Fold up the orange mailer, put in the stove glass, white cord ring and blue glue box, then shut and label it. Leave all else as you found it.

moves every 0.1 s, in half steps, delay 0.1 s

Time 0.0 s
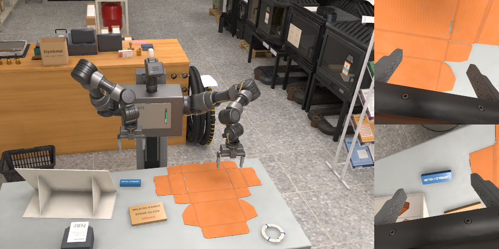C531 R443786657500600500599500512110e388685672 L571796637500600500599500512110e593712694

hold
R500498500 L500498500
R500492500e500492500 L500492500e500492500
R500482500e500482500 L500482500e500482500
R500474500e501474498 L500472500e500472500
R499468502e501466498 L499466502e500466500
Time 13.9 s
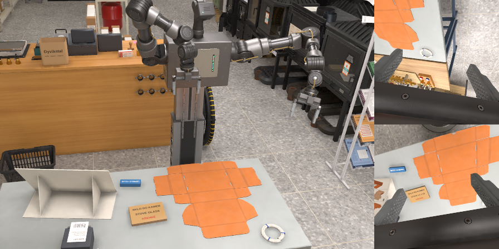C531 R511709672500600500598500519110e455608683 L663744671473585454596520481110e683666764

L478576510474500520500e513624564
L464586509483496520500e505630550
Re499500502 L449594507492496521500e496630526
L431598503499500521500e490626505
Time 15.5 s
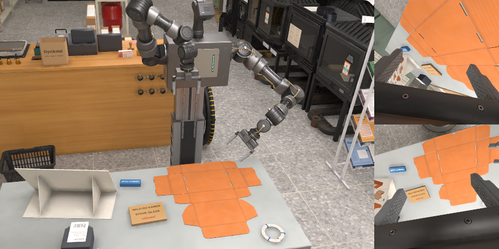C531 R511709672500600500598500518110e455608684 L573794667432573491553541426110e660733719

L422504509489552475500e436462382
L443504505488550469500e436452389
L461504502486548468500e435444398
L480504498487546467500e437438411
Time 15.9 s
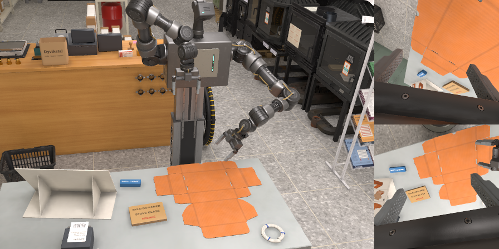C531 R511709672500600500598500518110e455608684 L560795668447585506529525408110e647724697

L496502495487542467500e437436422
L506500490486538466500e441434432
L516498484485534467500e445434441
L523494481486530468500e447440452
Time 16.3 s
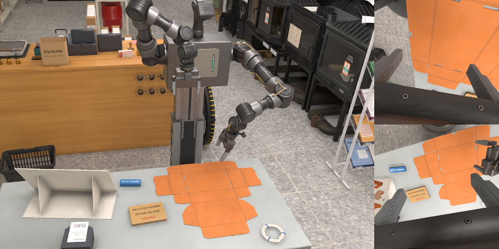C531 R511709672500600500598500518110e455608684 L561795666471595509507511401110e634711683

L528490477488526469500e454440460
L528490477489522472500e457446467
L527490479491520476500e460456474
L523490481491516480500e467464480
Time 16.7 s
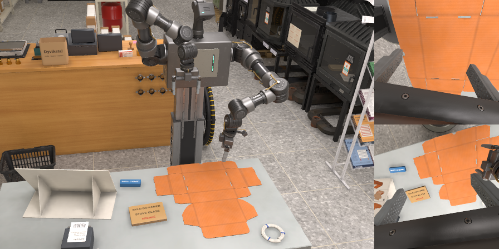C531 R511709672500600500598500518110e455608684 L566793662491599504491503400110e626700676

L519490484493512484500e476468486
L514492488496508488500
L510494492498506492500
hold
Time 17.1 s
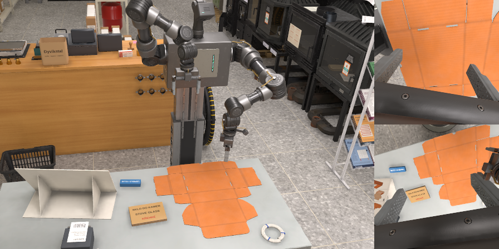C531 R511709672500600500598500519110e455608684 L569792659500600501485501401110e622696674

L503500499498500499500
L500500500
hold
hold
R493536477500536500489 L486508496500494500500
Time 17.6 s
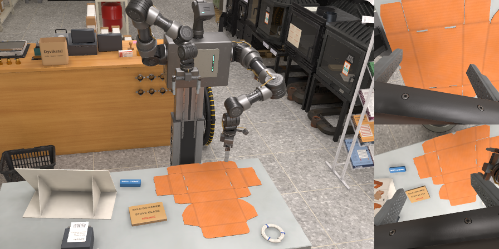C531 R511709672500600500598500518110e455608684 L570792659500600500485500401110e621696674

R487574455500570500478 L472516492500486500500
R484596441500588500500e517558429 L463522487500482500500
R483596439500588500477e508568428 L464522486500482500500
R484596441500590500500e494590417 L463522487500484500500
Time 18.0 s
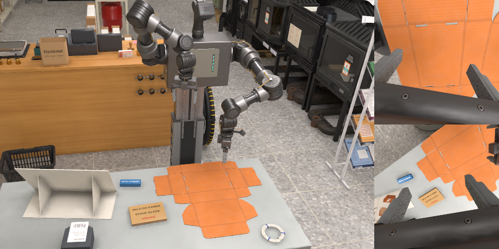C531 R509724663500600500596500472081e457619670 L564795657500600500494500400110e615699672

R484594446500590500490e486598422 L466522491500484500500
R484592446498590499500e487598432 L466520491500484500500
R483592443497590501489e486604438 L465522493500484500500
R483592443497590501500e487598448 L467522492500484500500
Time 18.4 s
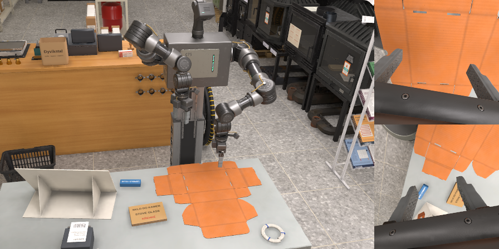C531 R506743652500600501561501421059e454640656 L557799655500600500506500400110e607704671

R484594441498590499489e492588460 L468522490500484500500
R486594442498590499500e491594464 L468522490499484502500
R485594444498590499489e485604467 L470524491499486502500
R485594444500590500500e486604473 L483530494
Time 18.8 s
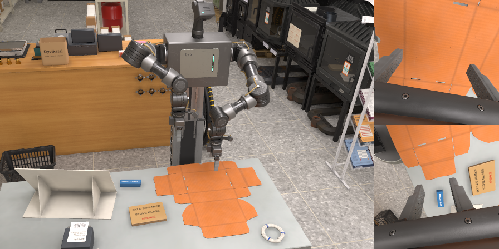C531 R502762640500600501502501400037e452659648 L551804653500600500517500401110e601708671

R484594441500590500489 L492538498
R484594441497590501500 L500542500500500500500
R486594442497590501489 L502542501
R486592442498590499500 L502542501
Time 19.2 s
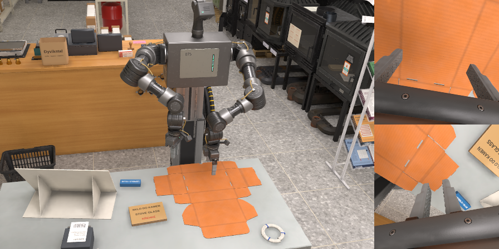C531 R499781629500600501443500418015e452678645 L549812653500600501519501402110e598713673

R486592442498590499490 L500542500
R485596444498586499500 L497536501
R486600450498578499500 L499530502
R494608468497548501500 L500526500
